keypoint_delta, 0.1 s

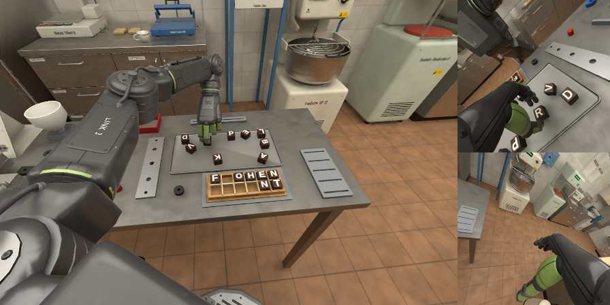R 533 142 66, 0 100 0, 45 0 89, 96, tips 15 -12 123, 21 106 124, 4 106 125, -13 107 122, -28 104 102. L -78 444 505, 0 100 0, 6 0 100, 37, tips 15 -21 124, 24 -72 126, 6 -73 125, -10 -40 66, -21 -39 59. Base. Head 27 47. Camera 490, 0 73 69, 100 0 0

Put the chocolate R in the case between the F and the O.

R500500500500500500500500500 L500510500500500500500500500t500501500m500500500r500500500l500500499 B500500500
